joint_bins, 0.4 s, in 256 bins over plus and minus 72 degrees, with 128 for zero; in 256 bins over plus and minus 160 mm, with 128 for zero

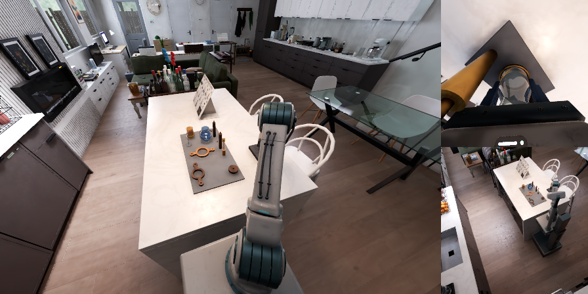R joints 31 48 -8 83 10 40 -10, 570 -377 56, 13 -10 -99, 55 84 -1, 60. Torso joints 605. Base. Head -19 42. Camera 2 123 713, 70 -24 -67, -32 -95 0

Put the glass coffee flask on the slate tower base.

129 128 129 128 129 128 127 175 128 128 128 128 128 128
